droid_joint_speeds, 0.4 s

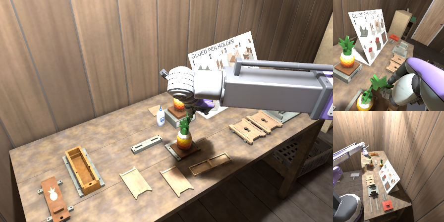R joints -66 91 196 -37 -107 138, 429 538 220, 28 10 -95, 30 -95 -1, 0, tips 17 43 122, 16 58 121, 7 33 71, -8 29 64, -17 31 57. Torso joints 697. Base. Camera -199 818 756, 75 -23 -62, -29 -96 -1

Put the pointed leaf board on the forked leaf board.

[0.04, -0.10, 0.018, -0.01, 0.15, -0.04, 1.00, 0.000, 0.000, 0.000, 0.000, 0.000, 0.000, 0.000, 0.000, 0.000, 0.000, 0.000, 0.000, 0.000, 0.000, 0.000, 0.000, 0.000, 0.000, 0.000]
